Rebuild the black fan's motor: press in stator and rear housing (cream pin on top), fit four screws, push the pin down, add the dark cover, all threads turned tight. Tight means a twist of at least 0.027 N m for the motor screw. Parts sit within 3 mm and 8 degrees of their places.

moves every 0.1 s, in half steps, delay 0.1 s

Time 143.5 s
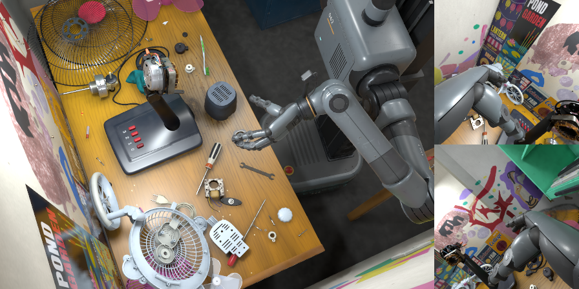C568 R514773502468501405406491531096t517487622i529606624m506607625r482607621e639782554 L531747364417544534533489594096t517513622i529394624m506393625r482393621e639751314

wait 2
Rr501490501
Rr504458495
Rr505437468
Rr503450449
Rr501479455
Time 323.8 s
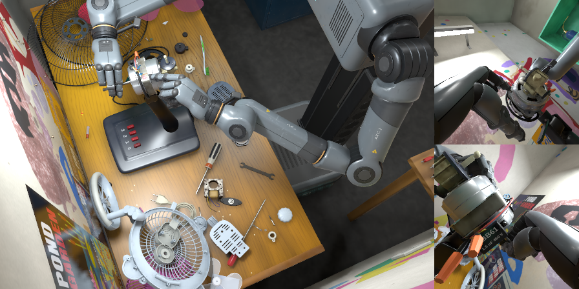C568 R446751386503577437517437424000t516546621i524553625m506548622r486543556e511733476 L476741382415547524541587473058t517513622i527417629m506459565r487463559e608763341

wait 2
Li501494499
L499498502
L499496502
hold
Li501494499
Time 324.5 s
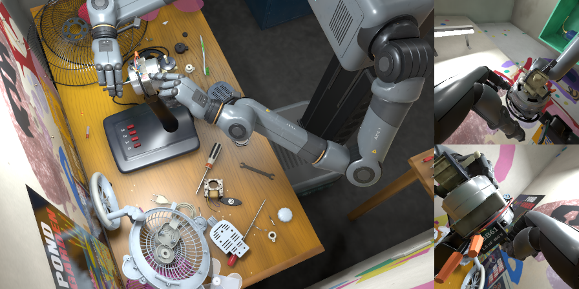C568 R446751386503577437517437424000t516546621i524553625m506548622r486543556e511733476 L476741382415547524541587473059t517513622i527415628m506459565r487463559e608762341

hold
hold
L506496501
Rt504528485 L511494502
L513494501
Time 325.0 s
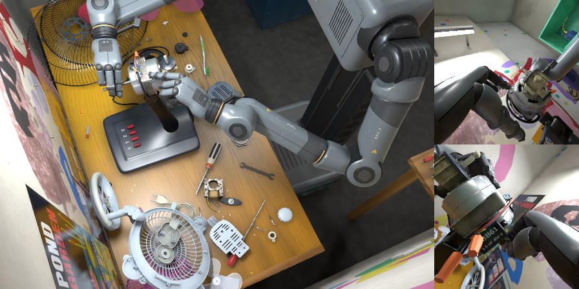C568 R446751386503577437517437424000t516546621i524553625m506548622r486543556e511733476 L477740382415547524541587473060t517513622i527414628m506459565r487463559e609762341

L512496503
L508496502
hold
hold
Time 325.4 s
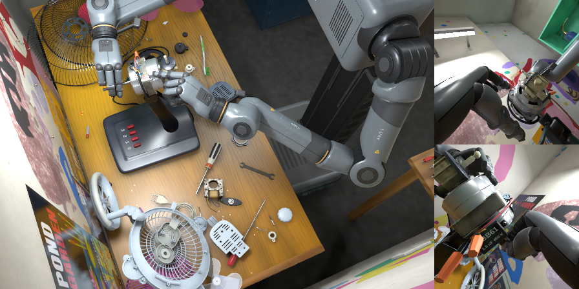C568 R446751386503577437517437424000t516546621i524553625m506548622r486543556e511733476 L479740382415547524541587473060t517513622i527413628m506459565r487463559e610762341

hold
L504512493
L508522486499498502500
R501498503 L505526489
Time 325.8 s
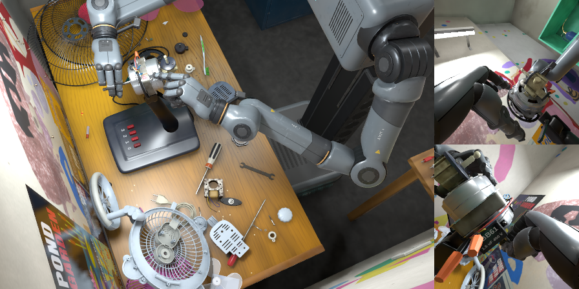C568 R446751386503577437517437424000t516546621i524553625m506548622r486543556e511733476 L480742380415547524540587473060t517513622i527413628m506459565r487463559e612763341

L499520497
L495512501
L493504503
L492500505
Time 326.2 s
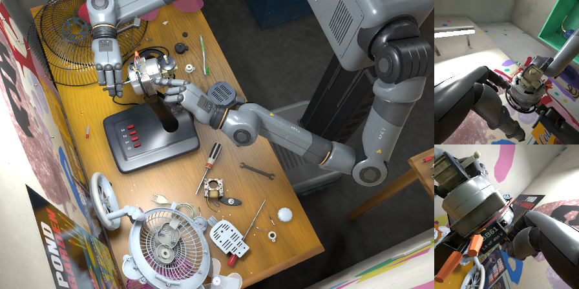C568 R446751386503577437517437424000t516546621i524553625m506548622r486543556e511733476 L479745380415547523540587473060t517513622i527413628m506459565r487463559e612763342

L492500505
hold
hold
Ri499484494 L496500502
